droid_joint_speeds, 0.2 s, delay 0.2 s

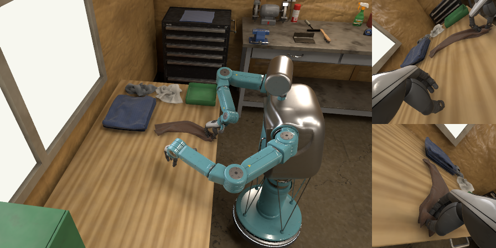R joints 107 12 -109 120 61 -101 141, 441 -56 836, 0 0 -100, 86 -52 0, 13, tips 16 35 123, 21 61 124, 4 64 124. L joints 92 48 -76 79 99 -62 -29, 619 240 903, 0 0 -100, -57 82 0, 31, tips 15 -24 124, 21 -70 125, 4 -70 125. Torso joints 210. Base. Camera 405 1211 1979, 11 -76 -64, -99 -15 1

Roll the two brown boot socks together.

[0.01, 0.00, 0.01, 0.01, 0.02, -0.01, 0.00, 0.72, 0.000, -0.021, 0.003, 0.000, 0.010, 0.005, 0.000, 0.009, 0.005, 0.00, 0.00, 0.00, 0.00, 0.00, 0.00, 0.00, 0.67, 0.000, 0.000, 0.000, 0.000, 0.000, 0.000, 0.000, 0.000, 0.000, 0.000, 0.000, 0.000, 0.00]
